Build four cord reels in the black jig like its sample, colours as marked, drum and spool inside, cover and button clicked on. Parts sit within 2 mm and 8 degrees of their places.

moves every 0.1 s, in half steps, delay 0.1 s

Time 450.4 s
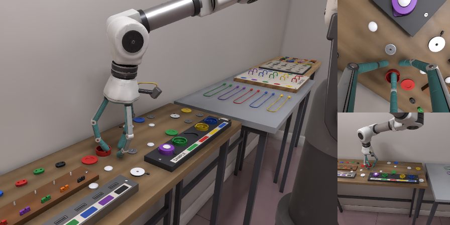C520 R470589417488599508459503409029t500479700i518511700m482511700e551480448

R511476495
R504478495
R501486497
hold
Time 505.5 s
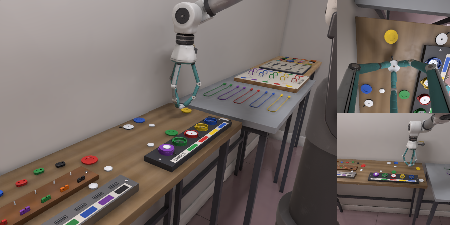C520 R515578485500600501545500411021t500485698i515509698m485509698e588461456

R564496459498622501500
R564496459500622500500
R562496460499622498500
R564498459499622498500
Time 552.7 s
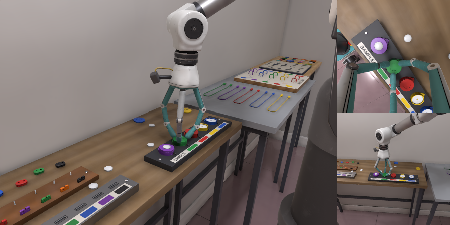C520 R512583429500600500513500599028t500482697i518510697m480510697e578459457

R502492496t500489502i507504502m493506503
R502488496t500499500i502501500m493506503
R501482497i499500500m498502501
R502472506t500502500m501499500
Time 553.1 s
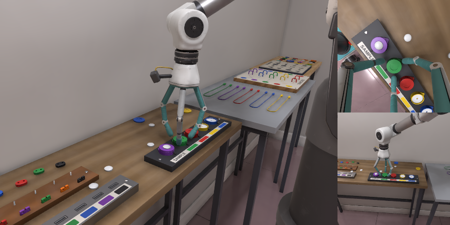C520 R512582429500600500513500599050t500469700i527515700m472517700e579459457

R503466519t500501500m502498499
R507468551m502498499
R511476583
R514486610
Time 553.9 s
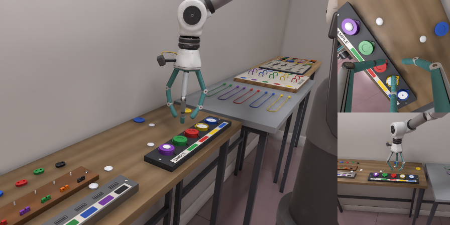C520 R515577454500600499513501599047t500470699i525515700m474515700e589455457

R519498633
R519496633
R518498631
R517496632
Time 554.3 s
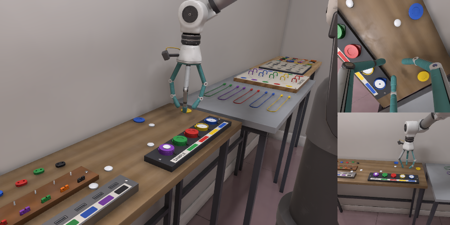C520 R518577477500600499513501599047t500470699i525515700m474515700e590454457

R516500628
R515508612
R513518589
R510524556
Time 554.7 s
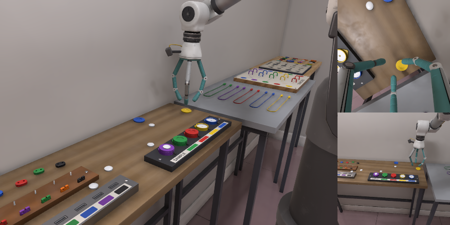C520 R521578497500600499513501599047t500470699i525515700m474515700e587457457

R505522526
R503514505
hold
hold
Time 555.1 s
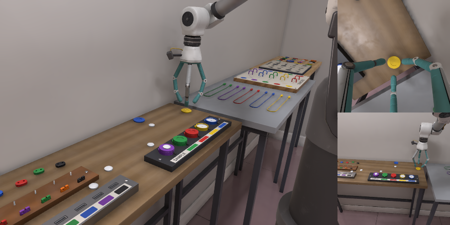C520 R521582503500600499513501599047t500470699i525515700m474515700e583461457

R501498497
hold
hold
R500506496t500499500i501500500m500501500
R500514496
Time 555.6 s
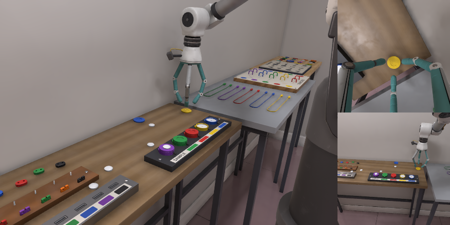C520 R521582503500600500513500599047t500470699i525515700m474515700e583461457

R500522496
R501524497
R501524497
R502524496
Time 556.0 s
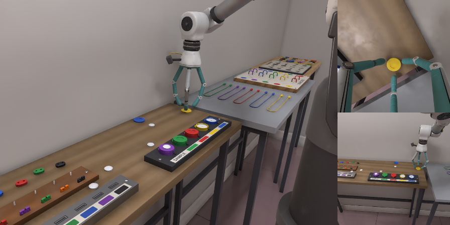C520 R521586503500600500513500599048t500469699i526515700m474515700e581463456

R501520497
R500514496
hold
hold
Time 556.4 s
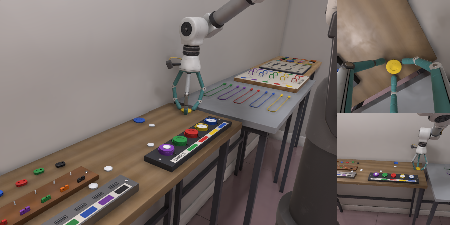C520 R521589503500600500513500599048t500469699i526515700m474515699e580466456

Ri501501500
hold
Rm499500500
hold
Rt500505500i496498500m504497500
hold
Rt500505500i496498500
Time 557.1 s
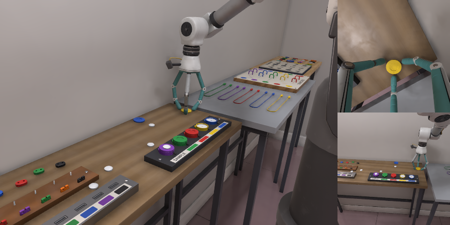C520 R521590503500600500513500599047t500471699i525515699m474515699e579466456

Rt500505500i496498500m504498500
Rt500505500i496498500
Rt500501500i496498500m500500501
Rt500505498i494496498m506496498
Rt500511497i487492496m514492496
Rt500516495i481489493m520488493
hold
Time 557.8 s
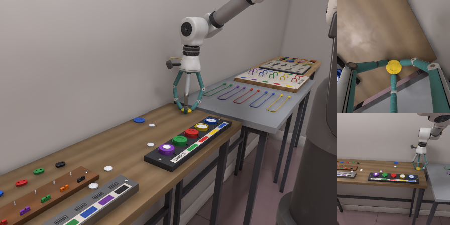C520 R521590503500600500513500599035t500477699i520512699m478513699e579466456

Rt500511497i486492495m516491495
R502498496t500509498i488493497
R502492496t500510498i486492496m515492496
R502484496t500511497i485492495m516491495
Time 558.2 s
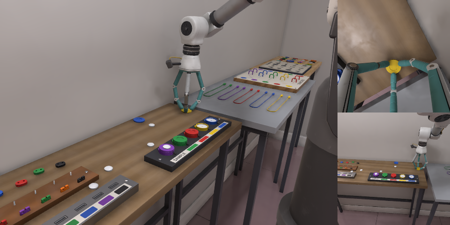C520 R521589503500600500513500599027t500481698i517509698m481510698e579466456

R502472496
R501458494e506474506
R503446479e525468505
R508436454e545458504
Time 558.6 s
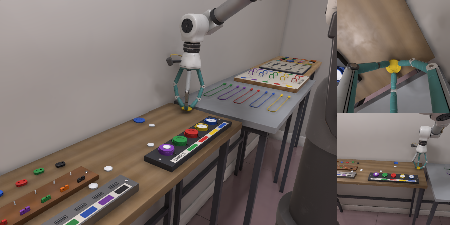C520 R522586503500600500513500599027t500481698i517509698m482511698e581463456

R517444423e564458499
R522460395
R524480379
R524492372
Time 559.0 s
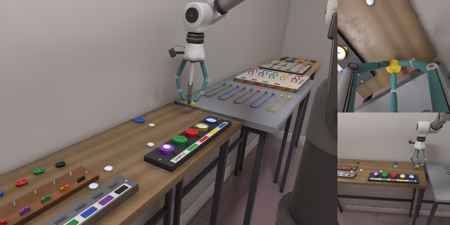C520 R523577493499600500513500599027t500481698i517509698m482511698e590456457

R525498369
R525496369
R524498375
R522502388
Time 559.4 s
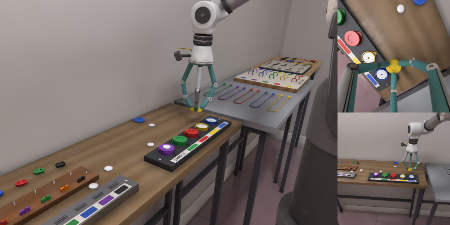C520 R527577473500600501513500599027t500481698i517509698m482511698e599453455

R518508414
R511514447
R506514472
R502510489
